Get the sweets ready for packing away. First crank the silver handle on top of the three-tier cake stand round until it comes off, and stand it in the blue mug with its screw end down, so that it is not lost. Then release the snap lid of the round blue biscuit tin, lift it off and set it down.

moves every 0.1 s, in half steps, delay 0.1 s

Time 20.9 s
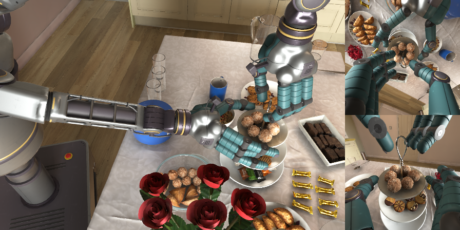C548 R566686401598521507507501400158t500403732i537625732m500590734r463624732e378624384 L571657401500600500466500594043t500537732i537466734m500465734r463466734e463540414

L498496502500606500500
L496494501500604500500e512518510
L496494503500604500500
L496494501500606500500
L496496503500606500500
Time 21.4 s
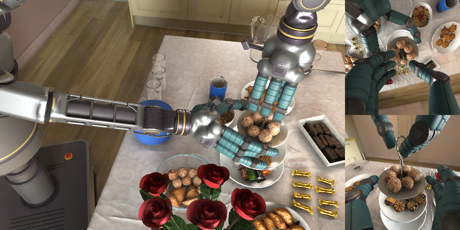C548 R566686401598521507507501400158t500404732i537625732m500590734r463624732e378624384 L571657401499600500558500581043t500537732i537466734m500465734r463465734e464540419

L496496503500602500500t500497500i500501500m500502500r500502500
L496496503498584500500t500495500i500504500m500504500r500505500
L496496503498562500500t500495500m500504500
L496496503498534500500t500495500i500504500m500504500r500505500
Lt500495500i500504500m500504500r500505500
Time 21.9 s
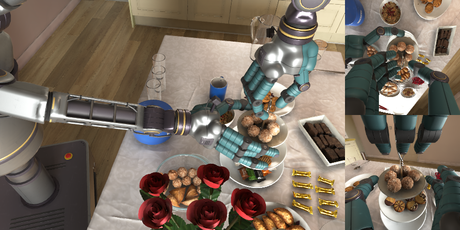C548 R566686401598521507507500400158t500403732i537625732m500590734r463624732e378624384 L571657401499600500599501512036t500533732i537469734m500469734r463469734e465540423

Lt500495500i500504500m500504500r500505500
L498496500t500495500i500504500m500504500r500505500
Lt500495500i500504500m500504500r500505500
Lt500495500i500504500m500504500r500505500
Lt500495500i500504500m500504500r500505500
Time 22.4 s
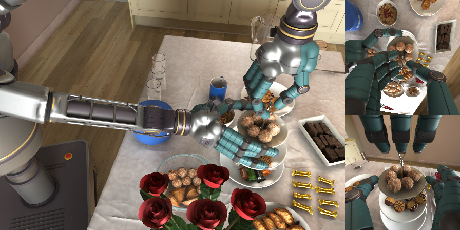C548 R566686401598521507507501400158t500403732i537625732m500590734r463624732e378624384 L571657401499600500600501507023t500526732i537474734m500474734r463477734e465541424

Lt500495500i500504500m500504500r500505500
Lt500495500i500504500m500504500r500505500
L496496501500496498500t500495500i500504500m500504500r500505500
L496496501500472498500t500495500i500504500m500504500r500505500
L496494501500444500500t500495500i500504500m500504500r500505500
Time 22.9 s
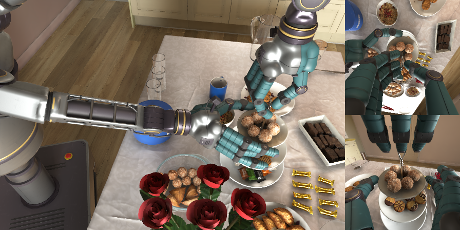C548 R566686401598521507507501400158t500403732i537625732m500590734r463624732e378624384 L571658401499600500600501508010t500519732i537481734m500480734r463484735e465540424

L496494503500418500500t500495500i500504500m500504500r500505500
L496494503500404500500t500500499i500504500m500504500r500504500
L494494503500398500500t500501499i500504500m500499500
L494494501500398500500t500501500i500504500m500498500
L496494501502398500500i500504500
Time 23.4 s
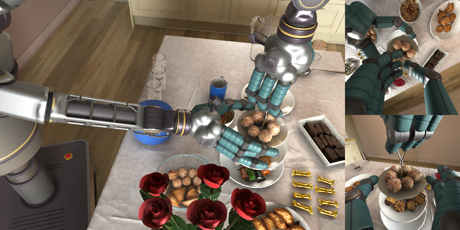C548 R565686401598521507507501400158t500403732i537625732m500590734r463624732e378624384 L571657401500600500569501572003t500517732i537486734m500485735r463491735e464539420

L496492501502398500500t500498499i500499500m500502500r500501500
L496494501500398500500t500495498i500500499m500504499r500502499
L496494503500396500500t500492497i500501499m500505499r500504499
L496492501500394500500t500492497i500502499r500503499
L496492499500392500500t500493497i500502499m500503499r500503499
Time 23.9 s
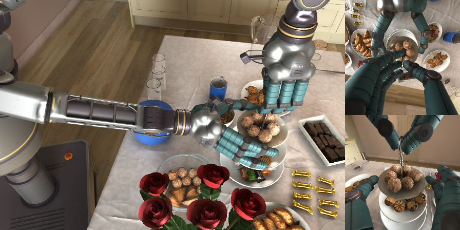C548 R565686401597521507507501400158t500404732i537625732m500590734r463624732e378624384 L571657401500600500482500598000t500515731i537489734m500486734r463493734e463540415

L496492499500392500500i500502499
L496492501500394500500i500502500e507524472
L496492501500394500500
L496492499500394500500
L496492501500394498500t500495498m500503499r500501500
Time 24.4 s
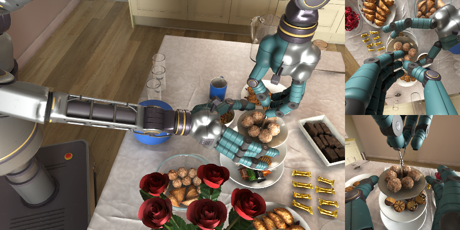C548 R566686401598521507507500400158t500404732i537625732m500590734r463624732e378624384 L571656401499600500408499540000t500513731i537491733m500487734r463495733e462540409

L498492500500394498500
L498492500500394500500t500495498
L498492500500396500500
L498492502500398500500
L496490503500398498500
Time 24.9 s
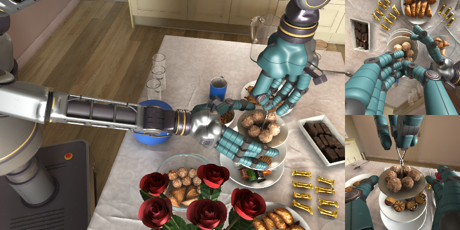C548 R566686401598521507507500400158t500404732i537625732m500590734r463624732e378624384 L571656401499600500411499455000t500512731i537492733m500488734r463496733e462542404

L496490503500398498500t500495498
L496490503500398500500
L496492503500398500500r500501500
L496492503500398500500i500501500m500503499e508532478
L496490503502398500500
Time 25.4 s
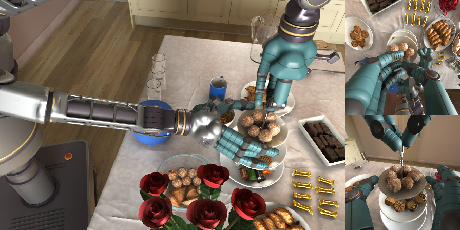C548 R566686401598521507507501400158t500404732i537625732m500590734r463624732e378624384 L571656401499600500493500400000t500511730i537492733m500488734r463496733e461544399

L496490503502400500500m500504499
L494490503502400498500
L494490503500398498500
L494490501500400500500t500495498
L494492503500410500500
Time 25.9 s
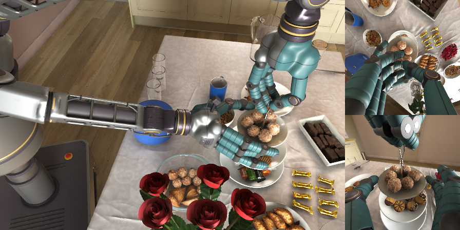C548 R565686401597521507507501400158t500404732i537625732m500590734r463624732e378624384 L572655401500600500576500435000t500512731i537493733m500488735r463497733e461546394

L494490501500424500500t500494498i500501500r500501500
L494490501500454500500
hold
Lt500493497
Lm500504498
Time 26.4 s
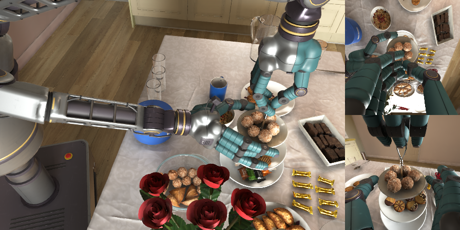C548 R565686401597521507507501400158t500404732i537625732m500590734r463624732e378624384 L572655401499600500599501484000t500512732i537493733m500488734r463498733e461549392

Lt500495498m500503499
L494496499t500498499m500501500
L494498499t500501500i500499500m500499500r500499500
L494502499t500501500i500498500m500498500r500498500
L494504501t500502500i500497500m500497500r500497500
L496504501t500502500i500497500m500497500r500497500
L496502503500502500500t500506500i500494501m500494500r500492501
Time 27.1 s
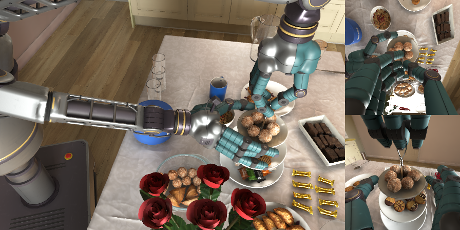C548 R565686401597521507507501400158t500404732i537625732m500590734r463624732e378624384 L571656401499600500599501483000t500514732i537491733m500486735r463496733e461549392

L496500501500512500500t500511500i500488501m500490500r500483501
L496500501500526498500t500515500i500483501m500486500r500481501
L498496502500550498500t500518500i500481501m500483500r500480501
L496494503500572500500t500513500i500486501m500488500r500485501
L496494503500590500500i500492500m500495500e513512516
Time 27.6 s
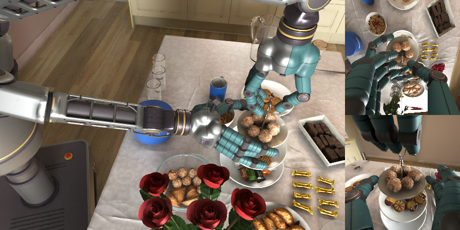C548 R565686401598521507507501400158t500404732i537625732m500590734r463624732e378624384 L571657401500600501591500458036t500532732i537471735m500468735r463472734e461548392

L496496503500598500500
L496496503500600500500r500498500
L496494503500600500500
L496494503498602500500
L496494503498604500500
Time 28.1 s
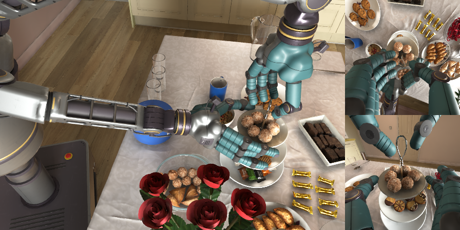C548 R566686401598521507507501400158t500404732i537625732m500590734r463624732e378624384 L571657401500600501523501403043t500537732i537466734m500465735r463466735e461546396

L496496503500606500500
L496496501500606500500
L496494501500606500500
L496494503500604502500
L496494503500604502500
